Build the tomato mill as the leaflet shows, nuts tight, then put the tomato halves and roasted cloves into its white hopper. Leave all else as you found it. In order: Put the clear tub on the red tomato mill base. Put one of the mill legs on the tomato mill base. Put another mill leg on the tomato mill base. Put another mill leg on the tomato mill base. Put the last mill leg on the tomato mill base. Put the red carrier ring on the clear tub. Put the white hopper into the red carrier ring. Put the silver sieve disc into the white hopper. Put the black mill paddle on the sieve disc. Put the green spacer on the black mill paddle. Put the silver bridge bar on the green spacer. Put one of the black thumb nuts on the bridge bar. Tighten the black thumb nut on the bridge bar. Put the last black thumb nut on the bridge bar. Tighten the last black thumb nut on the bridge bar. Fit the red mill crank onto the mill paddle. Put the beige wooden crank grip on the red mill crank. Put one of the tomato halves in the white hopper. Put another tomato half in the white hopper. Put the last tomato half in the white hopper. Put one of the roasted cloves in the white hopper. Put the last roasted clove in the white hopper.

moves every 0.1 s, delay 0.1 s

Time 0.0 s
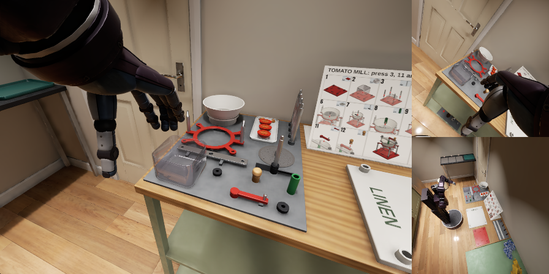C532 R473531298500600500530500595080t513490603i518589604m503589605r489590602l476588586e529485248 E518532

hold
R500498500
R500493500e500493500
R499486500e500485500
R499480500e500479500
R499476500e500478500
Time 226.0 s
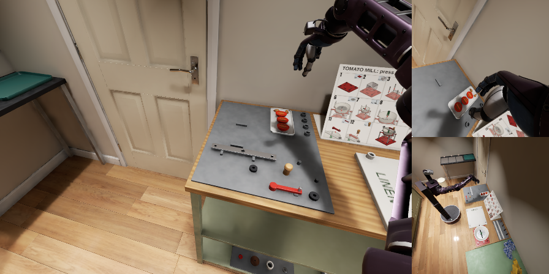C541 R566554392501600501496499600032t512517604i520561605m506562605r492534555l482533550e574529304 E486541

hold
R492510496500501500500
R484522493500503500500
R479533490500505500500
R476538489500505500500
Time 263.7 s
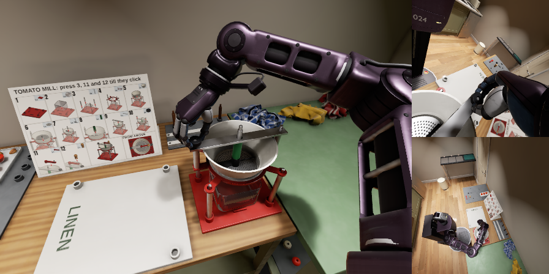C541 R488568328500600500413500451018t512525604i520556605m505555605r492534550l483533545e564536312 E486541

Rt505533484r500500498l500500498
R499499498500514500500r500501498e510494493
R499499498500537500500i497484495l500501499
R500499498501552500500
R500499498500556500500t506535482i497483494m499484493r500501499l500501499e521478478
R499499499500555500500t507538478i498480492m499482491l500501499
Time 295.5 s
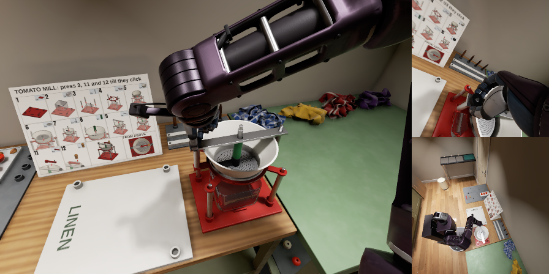C541 R489569328500600500511500599023t512519605i520555605m506555605r492534556l482532550e549500296 E486541

R499500499500518500500t501509498i499496499m500497499r500500499l500500499e477486491
R499500499500537500500t501517495i499491498m499494497r500500497l500500498e452475481
R497499499500548500500t501513497i499493499m499496498e444480483
R497499500501548500500t502515496i499493498m499495497l501500498
R499499500501532500500t505516496i499492498m500493497r500500498l501500498
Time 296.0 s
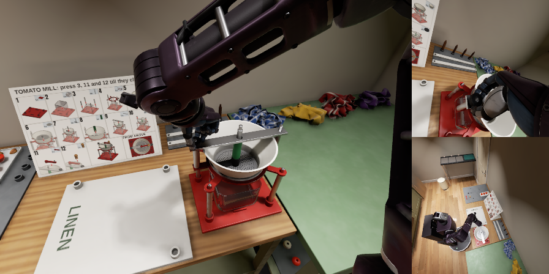C541 R489569328500600500561500580020t510522604i520555605m505554605r492534553l482532549e529493291 E486541

Rt506518495i499490497m500491496r500500498
R499499500t507520494i499490497m500490496r500500498l500500498
Rt508523493i498489497r500500498l500500498
Rt506520494i498491497m500492496
Rt502507499i499497499m500497499r499500500l501500500
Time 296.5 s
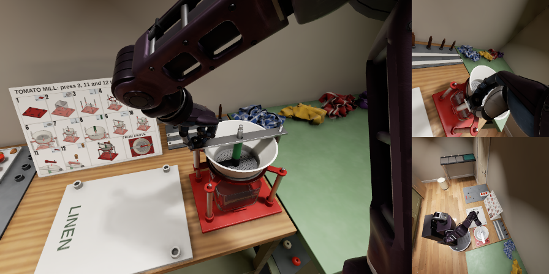C541 R489569328500600500574500567019t510522604i520554605m505553605r492533551l483533546e526493291 E486541

Rt500499500i500501500m500501500r500500501l500500501
Rt500497500i500503500m500503500
Rt500495500i500505500m500505500l500500501
Rt502494500i500507500m500509500r500500502l500500501
Rt503495500m500507500r500500503l500500501
Rt503499500i500503500m500504500l500500501
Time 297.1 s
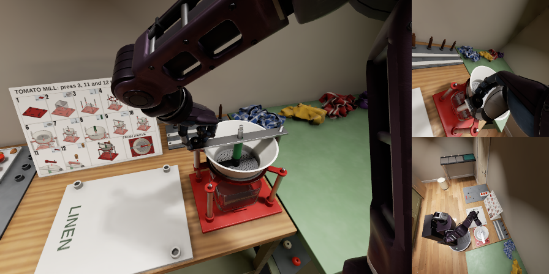C541 R489569328500600500574500567032t510516604i520561605m505561605r492533552l482532547e527493290 E486541

R499500499500498500500r499501502l500500501
R499500499500482500500r499500501l500500501
R500500499500463499500r500500501l500500502e530498498
R500499499500453500500r500500501
R500499499499450500500
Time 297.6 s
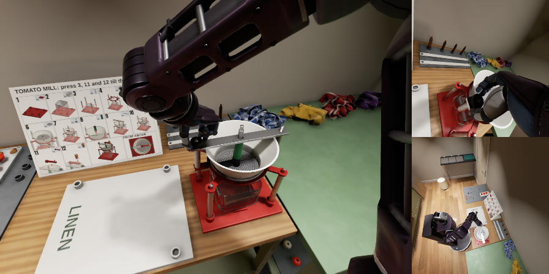C541 R489569328500600500546500589034t512516604i520563605m505563605r492533555l482532549e538493290 E486541

R499500499500450500500e558524514
R499500499500451500500e560537519
R500500500500451500500
R500500500500451500500
R499500499500451500500
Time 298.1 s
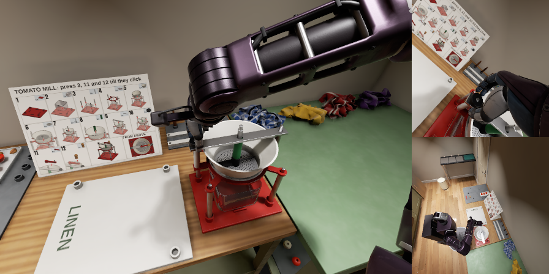C541 R489569328501600500458500591034t512516604i520563605m505563605r492534555l482532550e565509297 E486541

R498500499499450501500
R499500500499451501500
R499500501499451500500
R499500500499451500500e499528517
R498500499499450501500
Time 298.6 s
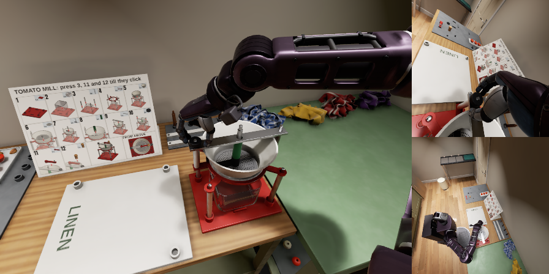C541 R488569328501600500402501522034t512516604i520563605m505563605r492534555l482532550e573526303 E486541

R498500499500450501500
R499500499500452500500e475512519
R499500499500468500500
R498500499500487500500
hold
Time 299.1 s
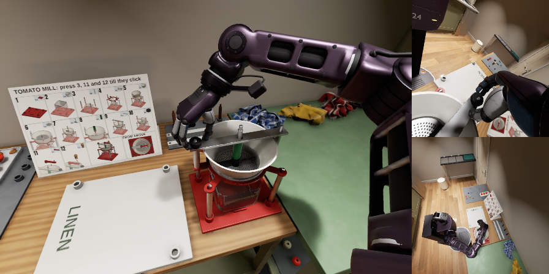C541 R488569328500600500412500452034t512516604i520563605m505563605r492534555l482532550e565532310 E486541

R500499498t500505500i500495500m500495500
hold
Ri500495500m500495500
Rt500504500i500495500
Rt500504500i499500500m500501500
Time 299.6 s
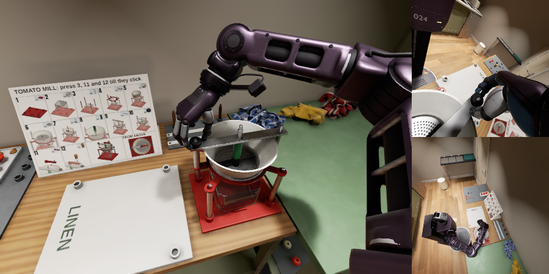C541 R488569328500600500413500450026t512520604i520558606m505559605r492534555l482532550e565532311 E486541

Rt500504500i500501500m500501500
Rt501500500i500498500m500499500
Rt501506498i499493498m500495498r500500499
Rt501512496i499489497m500492497r500500497l501500498
R499500499t501511497i499492498m500493498
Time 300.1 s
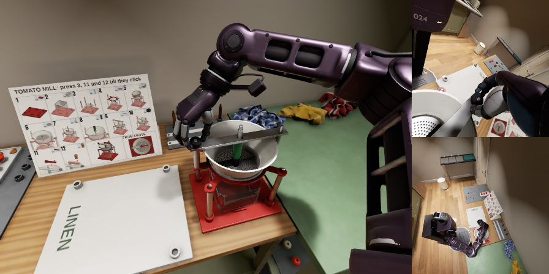C541 R488569328500600500413500450022t513523604i520557605m505558605r492534555l482532550e565532311 E486541

R499500499500502500500t501513496i499492498
R499500499500518500500t502515496i498491498m499493498r500500498l501500498
R500500500500537499500r500500498e521486483
R500499499501548500500r500500498l500500498
R499499499501547500500t504515495i498490497r500500498l500500498
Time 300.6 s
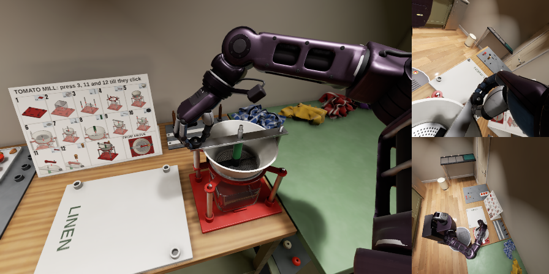C541 R488569328501600500403501475019t511524604i520557605m505556605r492533552l483533547e569529307 E486541

R499499499500531501500t505517494i498489496m500492497r500500498
R499499499500513501500t506515495i498490497m500493498r500500498l500501498
Rt508515496r500501498
Rt509518494i498490497m500493497
Rt507515496i499491498m500494498
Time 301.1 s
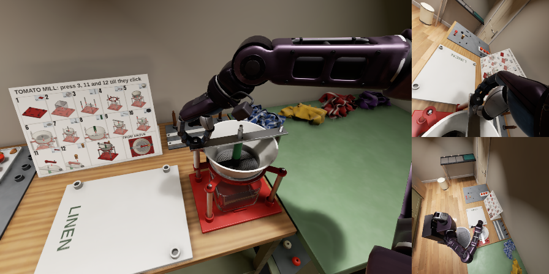C541 R488569328500600500402500521018t508525603i520556605m505556605r492533549l482533544e573523301 E486541

Rt503506499i499497499m500498499
Rt499499500i500501500m500501500r500499501
Rt500497500i499503500m500503500
Rt500495500i500505500m500505500
Rt502493500i500506500m500506500r500500503l500500501
Rt503494500i500504500m500504500l500499504
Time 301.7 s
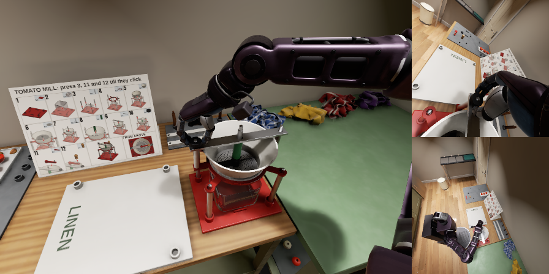C541 R488569328500600500402500521028t508520604i520561605m505561605r492533550l482534544e573523301 E486541

Rt503496500
Rt503505501i499495500m500496500r500501505l500500505
Rt502505501
Ri500495500m500496500
Rt501505500i500495500m500496500l500500501
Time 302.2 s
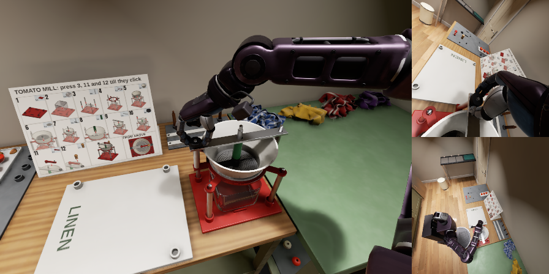C541 R488569328500600500402500521024t512521605i520558606m505558605r492534556l482533550e573523301 E486541

Rt500505500i500495500m500496500
Rt501500500i500499500m500496501
R499500499500502500500t500502499i500498499m501500500
R499500499500518500500t501510497i499494498m500497498r500500499l500500499e499484491
R499500499500538499500t502520494i499490498m500493497r500500497l500500498
R499499498500548499500t503525491i498487496m499489495l501500498
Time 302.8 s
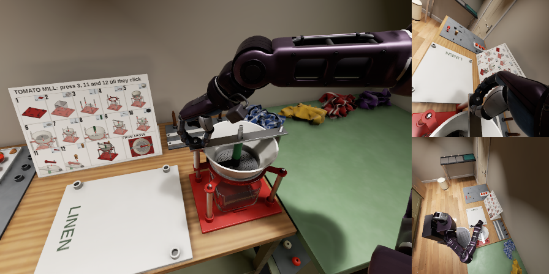C541 R488569328501600500411501546021t511523604i520556605m506557605r492534555l482533549e572516298 E486541

R499499499500547500500t504517495i498491498m499491497l501500498e483474492
R500499501501532501500t507517495m499490496r499500498l501501498
R500499501501514501500t510519494i498491497m499488495r499500498
Rt511522493i497489497r500500498l500500498
Rt509520493i498489496m500493497r500500498l500500498
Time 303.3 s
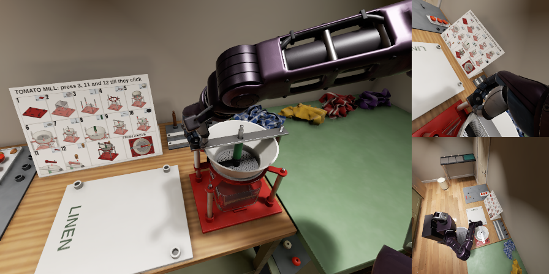C541 R489569328500600500441500581018t509524604i521556606m505554604r492534551l482534546e567509296 E486541

Rt508522492i497487496r500500498
Rt509523491m500493497r500500498l500500498
R498499499r500501498
R497499498m500492497r500501498l500501498
Ri498486495
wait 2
Rt506513497i498492498m500496499
Rt501501500i499500500m500499500
Rt500498500i500502500m500502500
Rt500497500i500504500m500504500
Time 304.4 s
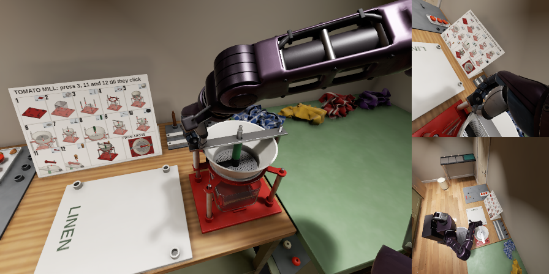C541 R488569328500600500441500581020t509523604i520556606m505555604r492535548l482535543e566509296 E486541

Rt502493500i500507500m500508500r500500502l500500501
Rt503493500m500509501r500499504l500499503
Rt503495500i500503500m500504501r500499503
Rr500498503l500499504
Rt501507500i500494500m500495500r500500505l501499505
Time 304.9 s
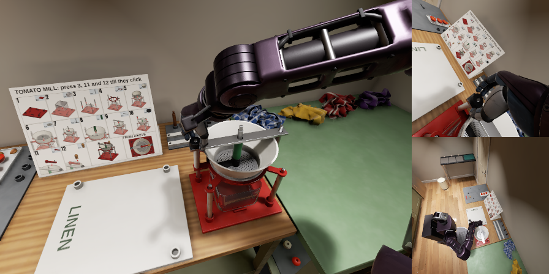C541 R488569328500600500441500581035t511516604i520563606m505564605r492534551l482534545e567509296 E486541

Rt501506500m500495500
Ri500494500m500495500
Rt500504500i500494500m500495500
Rt500501500i500494500m500495500
Rt500499500i500499500m500495500
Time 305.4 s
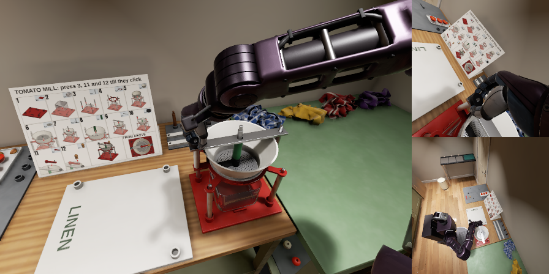C541 R488569328500600500441500581023t512521605i520556606m505557605r492534556l482533550e567509296 E486541

R499500499500509500500t501504499i499496499m500499499
R499500499499528500500t502514497i499493498m500496498r500500498l500500498
R499500499499544500500t502523493i498489496m500492496e462474496
R498500499500550499500t504525492i498487496m500490496r500500497
R499499499501541499500i498487496m500488496l501500498
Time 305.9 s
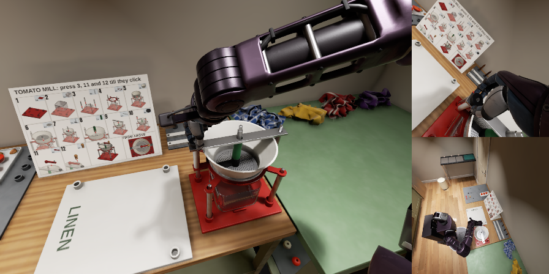C541 R488569328500600499482501598020t508523604i520554605m505556605r492534554l482533549e553500295 E486541

R500499500501522500500t508521493i498490497r500500498
Rt511522493m499486494r500500498l501500498
Rt512523492i498491497m498485494r500500498l500500498
Rt513524492r500500498l500500498
Rt507514496i498495498m499492497r500500499l500500499
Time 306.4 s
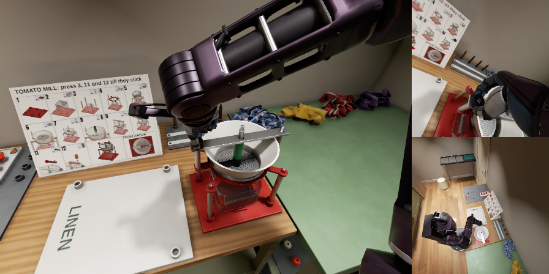C541 R488569328500600500510500599018t507523604i521552605m506557605r492534551l483533546e548498295 E486541

Rt500501500i499500500m501499500r500500501l500500501
Rt499498500i500502500m501502500
Rt499496500i500504500m501504500
Rt502493500i500510500m500508500r500500501l500500501
Rt505493500i500510500m500506500r500500502l500500501
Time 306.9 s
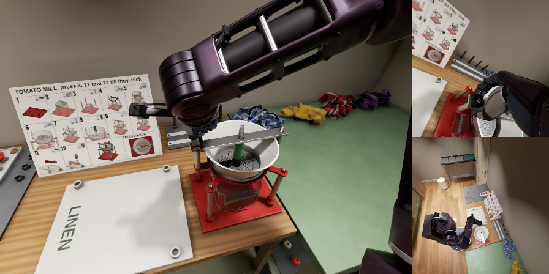C541 R488569328500600500510500599027t506519604i521557605m506561606r492534552l482533547e548498295 E486541

Rt505496500i499508500m499502500l500500502
Rt504500500i499502500l500500502
Rt503507500i499495500m499494499r499500502l500500502
Rt502506500m500494499l500500502
Ri500495500m500494500
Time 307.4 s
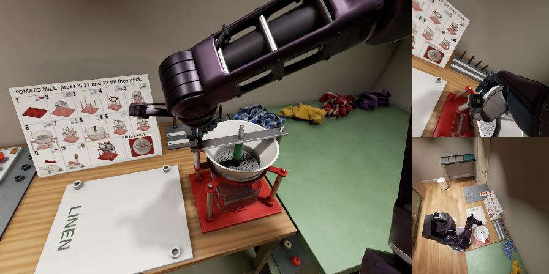C541 R488569328500600500510500599028t512519604i520560605m505560605r491534555l482533549e548498295 E486541

Rt500504500i500495500m500495500r500500501
Rt500501500i500495500m500495500
R499500499t500498500i500495500m500500499
R499500499500510500500t500501500i500499500m500499500
R499500498500529500500t501510498i499496499m500496499r500500499l500500499e466486491
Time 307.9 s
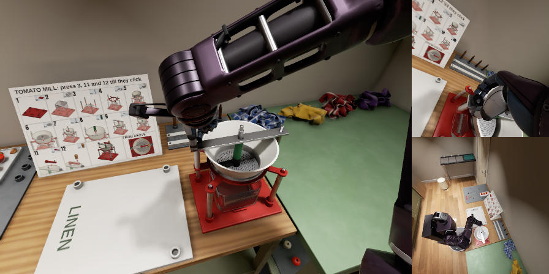C541 R488569328500600500516500599024t512519604i520555606m505557605r492534555l482533550e546498295 E486541

R498500498500543499500t502518495i499493497m500492497r500500497l501500498e451482487
R498499499500548499500t502515496m500493497
R499499500500541500500t504516496i499492497m499491497l501500498e461496493
R500499500500522500500t504514496m499490496r500500498l501500498
Rt506515496m499489496r500500498
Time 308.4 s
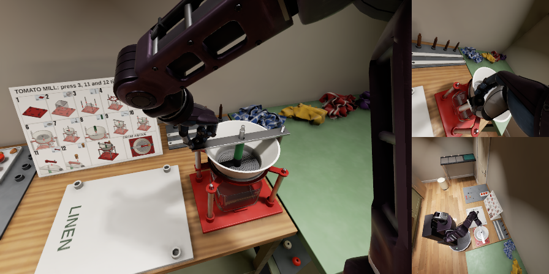C541 R488569328500600500573500568019t509523604i520552604m506557605r492534553l483533548e528493290 E486541

Rt508517495m499487495r500500498l500500498
Rt508520494i498493498m499486494r500500498l500500498
Rt504511497i499496499m499492497r500500499l500500499
Rt500501500i500499500m500499500r500500501l500500501
Rt500498500i500502500m500502500
Rt500496500i500504500m500504500
Rt501495500i500508500m500506500r500500501l501500501
Rt503495500i500509500r500500502l500500501
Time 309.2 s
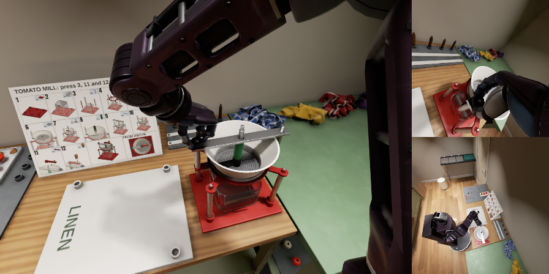C541 R488569328500600500575500567024t508520604i521555605m506560605r492533552l482533547e526493290 E486541

Ri499508501m500502500r500500503l500500501
R499500499t503499501i499503501l500500501
R499500499500490500500l500500501
R499500499500468500500i500499500r500501501l500500501
R500500499500451500500t501500500l500500502
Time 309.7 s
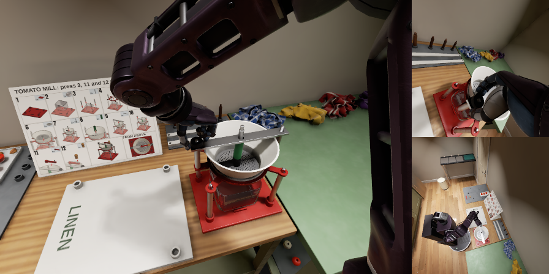C541 R488569328500600500566500575034t512516605i520563606m506563606r492533555l482533548e531492290 E486541

R500500498500444500500
R500500498500443500500e564524514
R499499499500444501500e567538519
R499500501500445501500
R500500500500445500500
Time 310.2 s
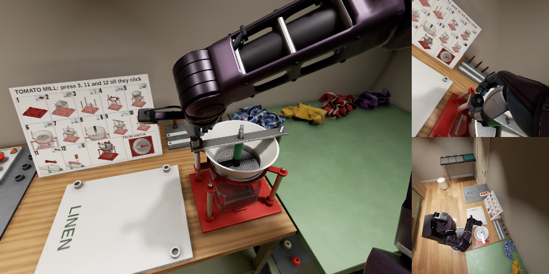C541 R488569328500600500472501596034t513516605i520562605m506563606r492534555l482533550e561506297 E486541

R499500499500454500500
R499499500500475501500
R498499500500492501500
hold
Rt500505500i500495500m500494500
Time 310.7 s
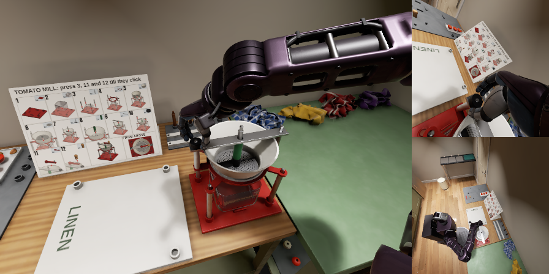C541 R488569328500600500427500568034t513516605i520562605m506563606r492534555l482533550e570514298 E486541

hold
Rt500505500i500495500m500494500
Rt500499500i500495500m500494500
R499500499t500499500i500495500m500494500
Ri500495500m500499500
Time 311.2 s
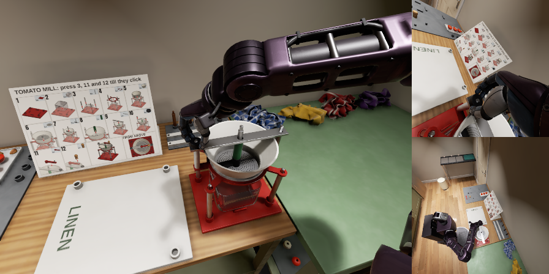C541 R488569328500600500427500568024t513519605i520556605m506556606r492534555l482533550e570514298 E486541

R499500499500507500500i500494500
R500500498500526500500t500509498i499497499m499495498e484482495
R499500498500542499500t501517496i499494498m499491497r500500497l501500498
R499500498500549499500t502521494i498491496m499489495
R499499499501543500500t505521494i498489496m500489495e461475497
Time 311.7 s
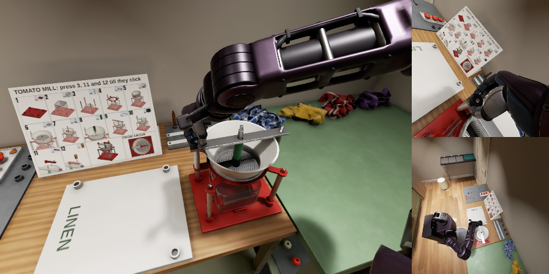C541 R488569328500600499462501592020t509521604i520553606m505554606r492534554l482533549e560505296 E486541

R499499499501525500500t509523493i498489496m500487494r500500498l501500498
Rt512523493r500500498
R500499499t514523493r500500498l500500498
Rt515523492r500500498l500500498
Rt510514497i498494498m499492497r500500499l500500499
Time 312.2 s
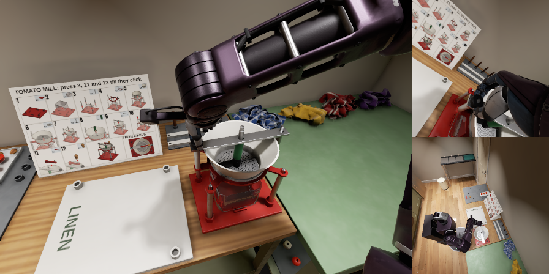C541 R488569328500600500491500600018t505522603i521551605m506554605r492534551l483533547e554501296 E486541

Rt501502500i500499500m500498500r500500501l500500501
Rt500498500i500502500m500502500
Rt500496500i500504500m500504500
Rt502493500i500509500m500509499r500500501
Rt506491500i500513500m499510499r500500502l500500501
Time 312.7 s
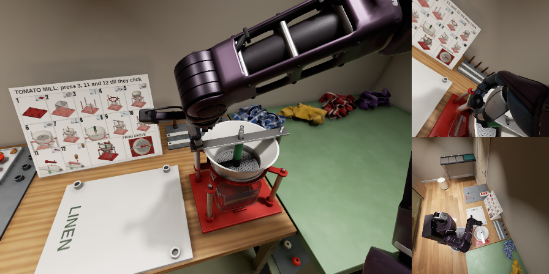C541 R488569328500600500491500600027t505518604i521556605m507558606r492534552l482533547e554501296 E486541

Rt506495501i499509500m499507500
Rt505499501l500500501
Rt503501500m499500500r500500502l500500501
Rt502501500l500500501
R499496499l500500502
R499487499
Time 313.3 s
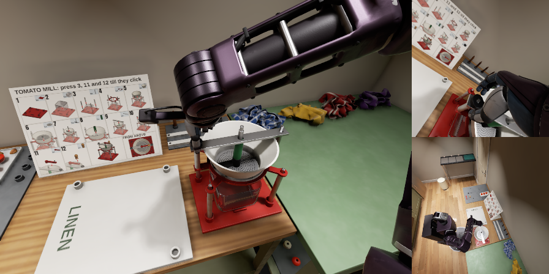C541 R488569328500600500492500600039t511514604i520565605m505565605r492534554l482533548e554501296 E486541

R499480499
R499479499
R499482499
R499490499
hold
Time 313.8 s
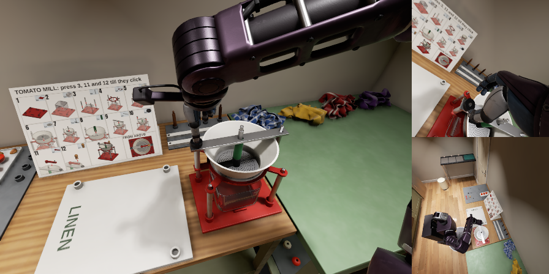C541 R488560328500600500492500600039t512513604i520565605m505565605r492534555l482533550e555499293 E486541

hold
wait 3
R500500500
hold
hold
hold
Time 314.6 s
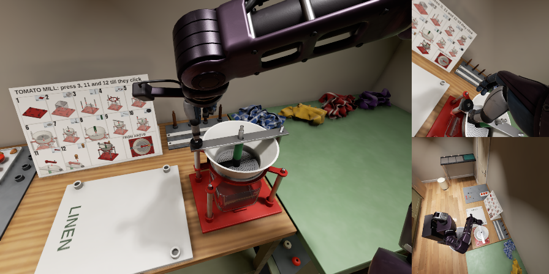C541 R488560328500600500492500600039t512513604i520565605m505565605r492534555l482533550e556499293 E486541

B500501500
B500507502
B499515505
B499524508
B498533511
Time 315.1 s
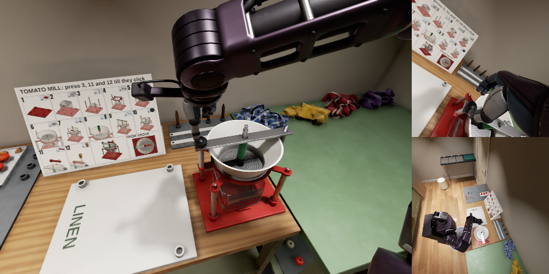C541 R488560328500600500492500600039t512513604i520565605m505565605r492534555l482533550e556499293 E486541

B498542514
R498500499 B497549516
B497555518
B496560520
B496565522
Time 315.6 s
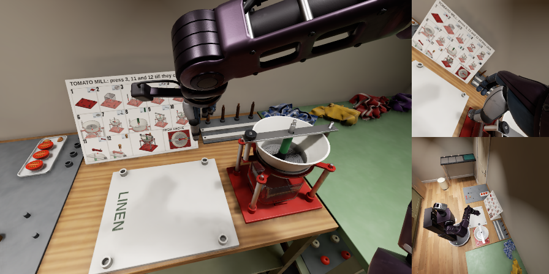C541 R488560328500600500492500600039t512513604i520565605m505565605r492534555l482533550e558499293 E486541

B495568523
B495570523
B495570523
B496570523
B496569523
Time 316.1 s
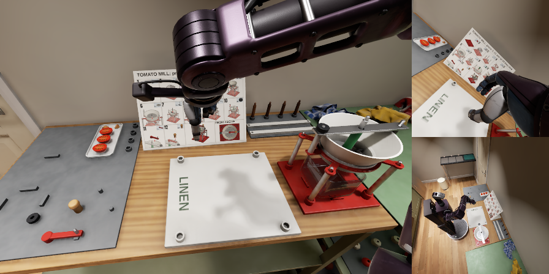C541 R488560328500600500492500600039t512513604i520565605m505565605r492534555l482533550e556499293 E486541

B496565522
B496561520
B496557519
B497550517
B498543514
